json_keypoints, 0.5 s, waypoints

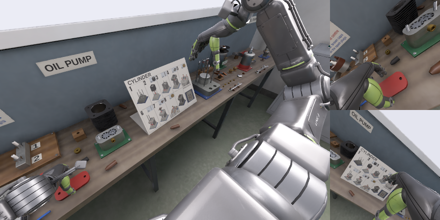R 363 -471 371, 0 0 -100, 100 0 0, 96, tips 15 -12 123, 21 106 124, 4 106 125, -13 107 122, -28 104 102. L 449 121 31, -1 0 -100, -100 -3 1, 66, tips 15 -6 124, 23 -87 125, 6 -87 125, -10 -41 66, -22 -39 59. Base. Head -39 43. Camera 85 -54 572, 56 -46 -68, -63 -77 0
{"right": {"points": [363.4, -471.5, 490.8, 305.2, -471.3, 370.9, 421.2, -471.3, 370.7], "thumb": [14.9, -12.0, 123.1], "index": [21.1, 105.6, 124.2], "middle": [3.9, 106.3, 125.3], "ring": [-12.6, 106.7, 121.6], "little": [-28.1, 104.3, 102.2]}, "left": {"points": [449.5, 120.2, 150.9, 405.8, 119.5, 31.3, 491.4, 122.1, 30.6], "thumb": [14.5, -6.3, 124.3], "index": [23.3, -86.6, 125.2], "middle": [6.4, -87.2, 125.3], "ring": [-10.1, -40.5, 65.9], "little": [-21.6, -39.1, 59.4]}, "base": [0.0, 0.0, 0.000], "head": [-0.687, 0.752]}

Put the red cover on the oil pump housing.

{"right": {"points": [363.3, -471.5, 490.8, 305.2, -471.4, 370.9, 421.2, -471.3, 370.7]}, "left": {"points": [448.5, 120.9, 135.8, 410.9, 120.4, 16.1, 484.2, 122.6, 15.5], "thumb": [14.6, -13.3, 124.3], "index": [23.3, -79.4, 125.2], "middle": [6.3, -80.0, 125.3], "ring": [-10.1, -40.5, 65.4], "little": [-21.5, -39.3, 59.9]}}
